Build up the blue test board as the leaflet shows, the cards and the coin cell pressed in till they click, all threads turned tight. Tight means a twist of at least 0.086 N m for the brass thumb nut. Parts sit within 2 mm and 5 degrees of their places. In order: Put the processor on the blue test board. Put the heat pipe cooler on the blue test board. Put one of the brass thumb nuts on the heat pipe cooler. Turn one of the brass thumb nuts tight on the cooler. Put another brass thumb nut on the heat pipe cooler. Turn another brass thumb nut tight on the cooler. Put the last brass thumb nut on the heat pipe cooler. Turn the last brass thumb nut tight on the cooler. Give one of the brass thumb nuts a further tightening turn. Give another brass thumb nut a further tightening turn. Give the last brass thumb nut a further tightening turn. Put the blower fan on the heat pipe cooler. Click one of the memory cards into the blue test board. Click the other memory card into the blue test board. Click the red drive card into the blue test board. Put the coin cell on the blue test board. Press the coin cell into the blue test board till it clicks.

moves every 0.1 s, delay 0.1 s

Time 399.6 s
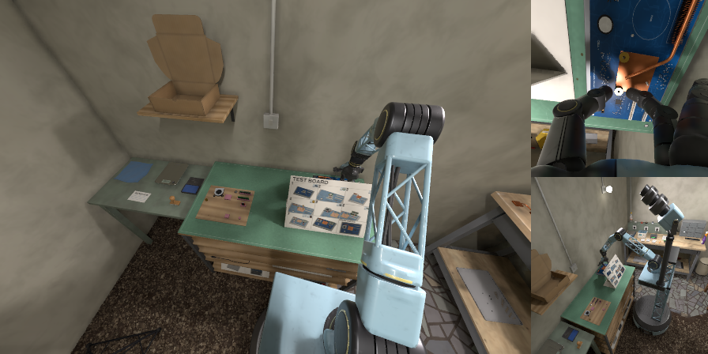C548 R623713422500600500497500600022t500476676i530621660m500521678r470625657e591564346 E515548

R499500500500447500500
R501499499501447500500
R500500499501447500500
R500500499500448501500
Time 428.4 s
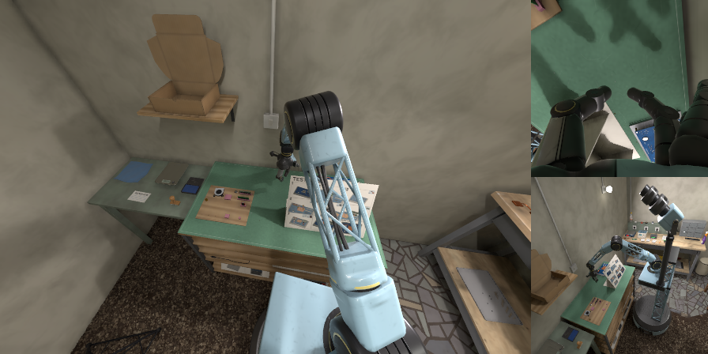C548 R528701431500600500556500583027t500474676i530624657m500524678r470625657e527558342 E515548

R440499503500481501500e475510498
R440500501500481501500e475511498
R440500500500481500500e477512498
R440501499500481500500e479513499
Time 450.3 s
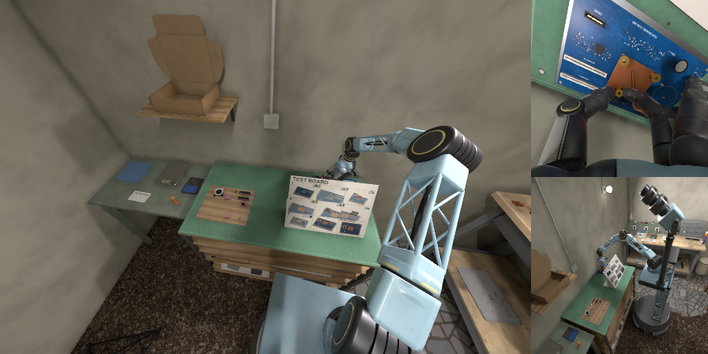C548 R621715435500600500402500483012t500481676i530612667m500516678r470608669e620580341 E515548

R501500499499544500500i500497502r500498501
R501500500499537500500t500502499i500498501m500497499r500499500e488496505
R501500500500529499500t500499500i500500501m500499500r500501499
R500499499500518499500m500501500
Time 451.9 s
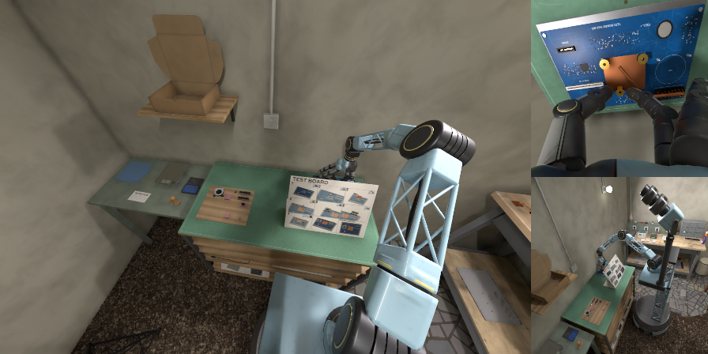C548 R621714435500600500403500526023t500476676i530619662m500522679r470620661e616578342 E515548

R499499500500450500500
R501500500500451500500i500505496r500503497
R500500501501452500500
R499500500501452500500e519513493
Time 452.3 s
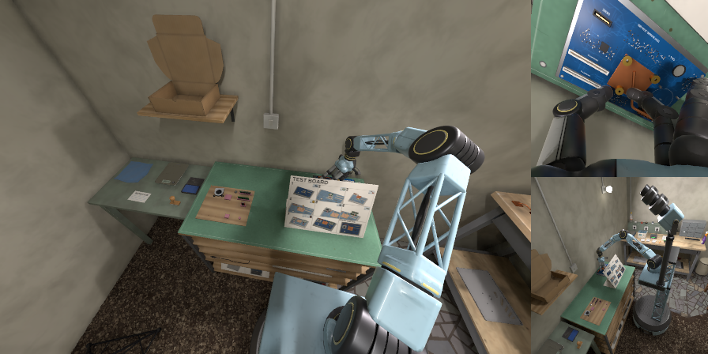C548 R621713435500600500409500458023t500476676i530620661m500522679r470623659e622581339 E515548

R500500500500451500500
R501502500500452500500
R501502501501453501500t500501500i500501499m500499500r500503498
R499504500500458501500t500504500m500495500
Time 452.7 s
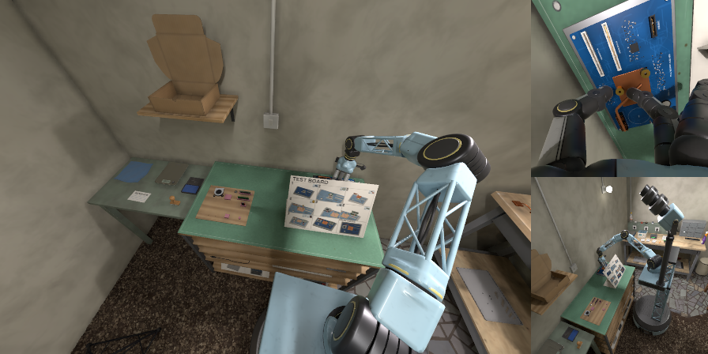C548 R621713435501600500457500410023t500476676i530624658m500522679r470622659e629585336 E515548

R500504500500466500500t500505500m500494500
R499503500500487500500t500505500m500494500
R500501499500513500500t500505500i500502498m500495499
R501499500500533500500t500502499i500501499m500495498r500498502
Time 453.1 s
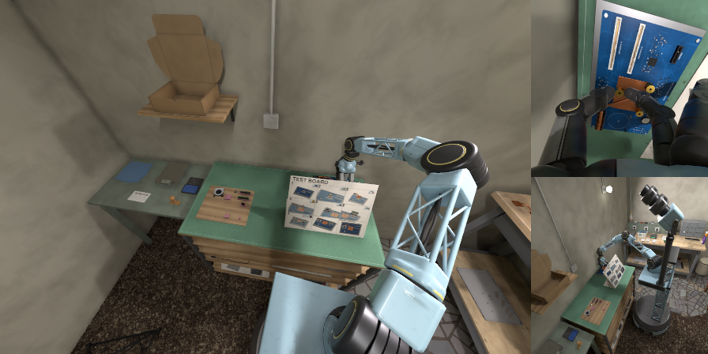C548 R621715435500600500500500400014t500480676i530623659m500517679r470624657e633590336 E515548

R500500500500543500500t500503498i500498502m500493497r500493506
R499500500500547500500t500505498i500495504m500492497r500493506
R499499500500548500500i500495504r500492506e487489505
R499499500499548500500t500504499i500496503r500492506
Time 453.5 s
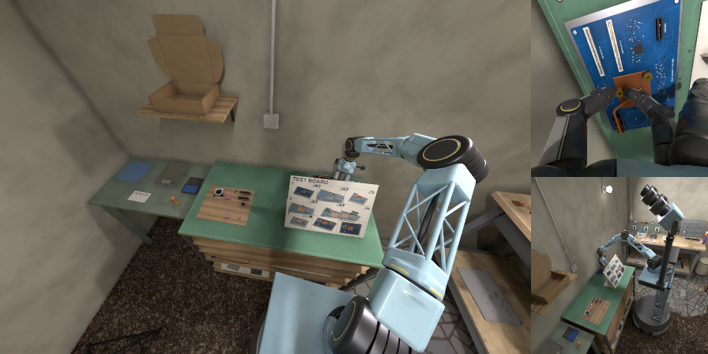C548 R621715435500600500449500414012t500481676i530619662m500517678r470619661e628585337 E515548

R500500500499548500500i500499501r500492506
R500500500499549499500r500492505
R500500500500550499500
R500499500500550500500
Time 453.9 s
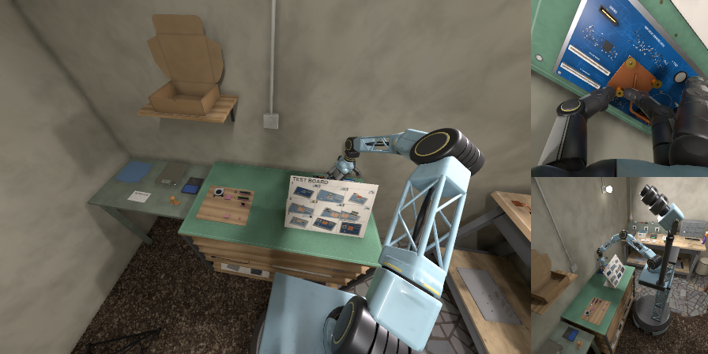C548 R621715435500600500406500465012t500482676i530613667m500517678r470610668e622581340 E515548

R501499500500547500500r500498501
R501500500499544500500
R501500501499537500500t500502500m500496499r500499500
R501499500500529500500t500499500m500499500r500501500e493497503
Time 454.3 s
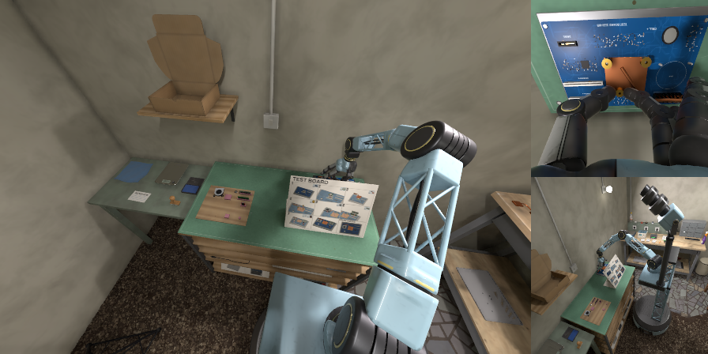C548 R621715435500600500405500531012t500482676i530614666m500517678r470606670e615577342 E515548

R501500500500518500500m500501500
R500500499500508500500t500499500
R500500500t500499500m500500499
Rt500498500m500501500
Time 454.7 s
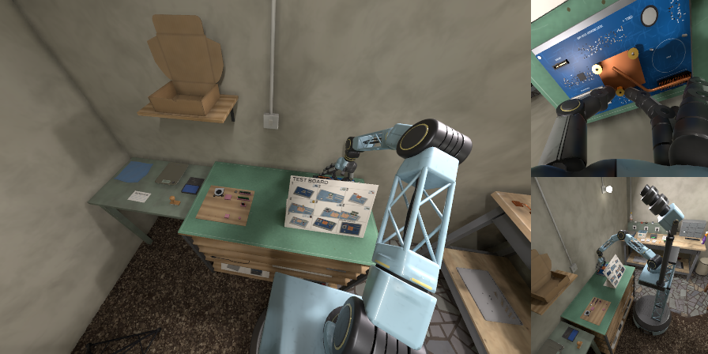C548 R621715435500600500418500557015t500481676i530614666m500519679r470607670e613577343 E515548

Rt500496500m500504500
hold
Ri500502499r500503498
R499500500500497500500i500506495r500510493
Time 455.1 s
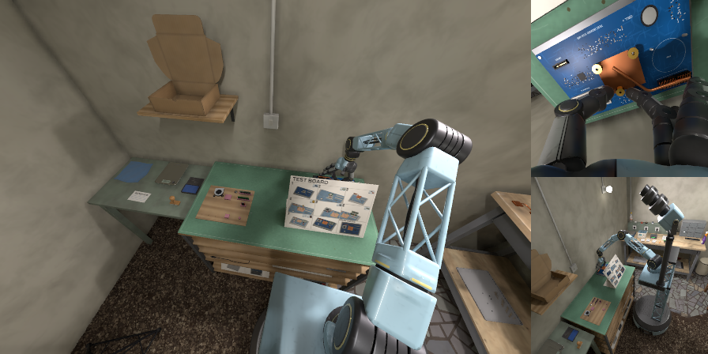C548 R621715435500600500418500557021t500478676i530614666m500521679r470607670e613577343 E515548

R499498500500485500500i500508494r500513490
R499497500500472500500i500507494m500499499r500512491
R500496499500460500500i500505496r500508493
R500496500501453500500i500503497r500505496
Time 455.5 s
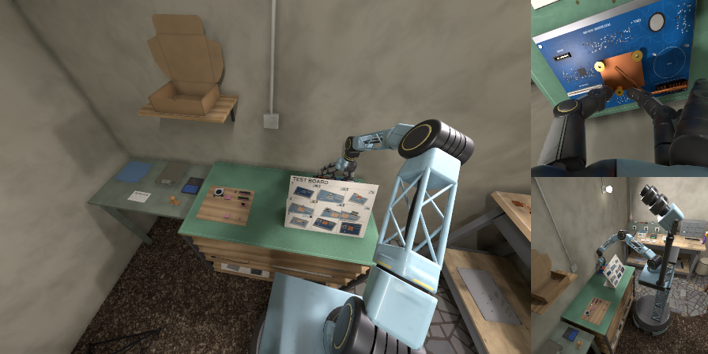C548 R621714435500600500408500540022t500477676i530621660m500522679r470619661e614577342 E515548

R500497500501450500500
R500499500500450500500
R500501500500451500500
R501501500500452500500
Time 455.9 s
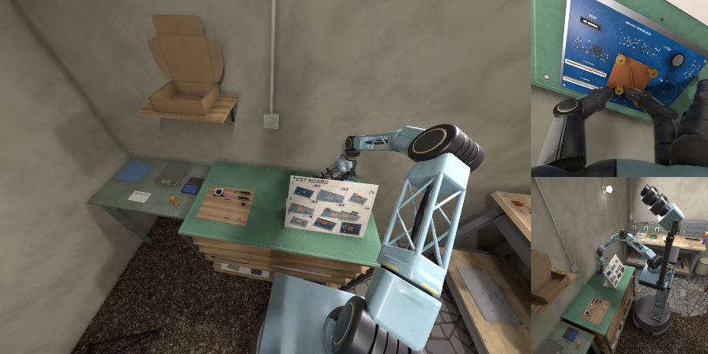C548 R621713435500600500404500474021t500477676i530624657m500521678r470625657e621580340 E515548

R500500500501452500500
R500500500501451501500
R500502500500452501500
R501502501500453500500t500501500
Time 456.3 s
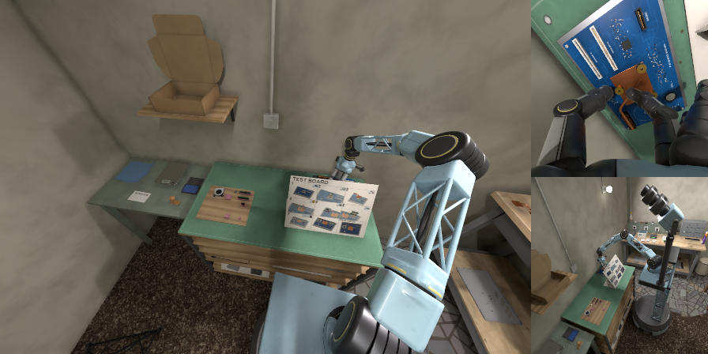C548 R621713435500600500442500419021t500477676i530624657m500521678r470624657e627584337 E515548

R500504500501458500500t500504500m500497500e513513496
R500503501501466500500t500505500m500496500e512512496
R500503500500487500500t500505500m500496500
R499502500500513500500t500505500m500496500
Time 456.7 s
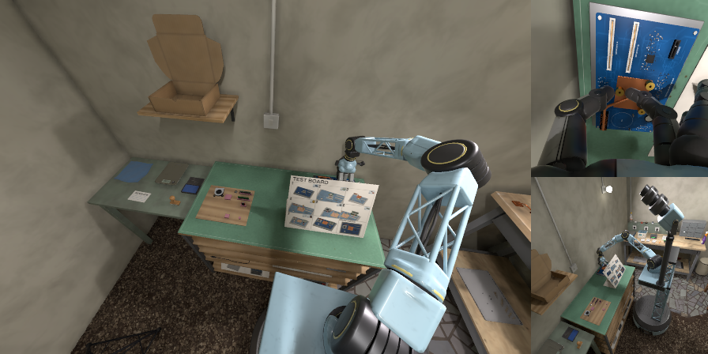C548 R621714435500600500497500400017t500479676i530624657m500519678r470624657e633589335 E515548

R499500500500533500500t500501500m500499500
R500499499500543500500t500503499i500498502m500495498r500498502
R500500499500547500500t500503498i500493506m500494497r500494505
R500500499499548500500t500505498i500493506m500493498r500493506
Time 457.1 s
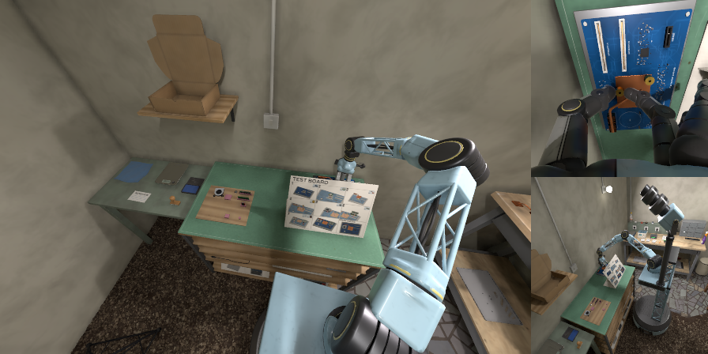C548 R621715436500600500464500407013t500481676i530624657m500518678r470624657e630587337 E515548

R500499500499548500500i500492506r500493505
R500499500499548500500i500492506r500493505e486491506
R500499500500549500500i500492506r500493505
R500500499500550500500i500493505r500492505
